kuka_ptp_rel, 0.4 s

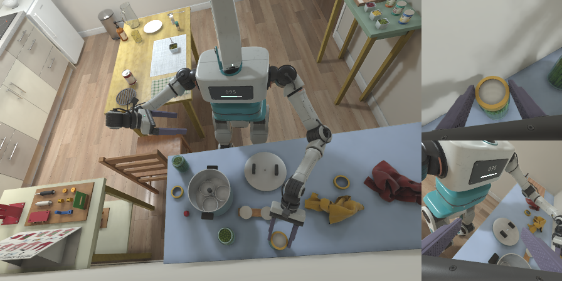R joints 71 51 -23 95 -41 114 -64, 332 -209 421, -34 73 -59, 76 58 29, 128. L joints 56 33 -46 76 -136 59 18, 730 241 135, 70 -15 -70, -20 -98 0, 72. Torso joints 367. Base. Camera 784 147 1161, -44 -23 -87, -15 97 -19

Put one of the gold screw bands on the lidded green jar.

L: PTP_REL {A1 0.02, A2 -0.03, A3 0.00, A4 -0.07, A5 -0.01, A6 -0.01, A7 -0.02}
L: GRIP(108.5)
